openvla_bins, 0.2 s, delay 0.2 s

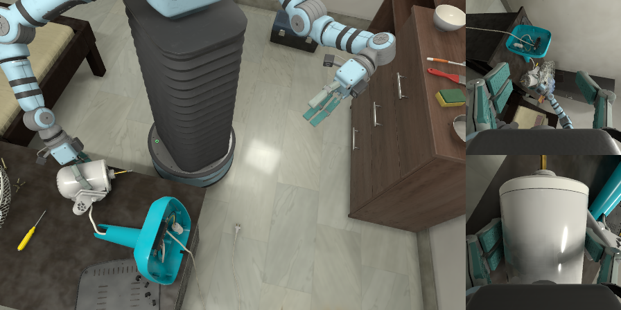R -466 76 949, 34 76 55, 36 43 -82, 104. L 197 -108 724, -74 67 0, -20 -22 -95, 94. Camera 966, 9 -47 -88

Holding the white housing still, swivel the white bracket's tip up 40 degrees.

127 129 128 127 129 129 252 128 128 128 128 128 128 200
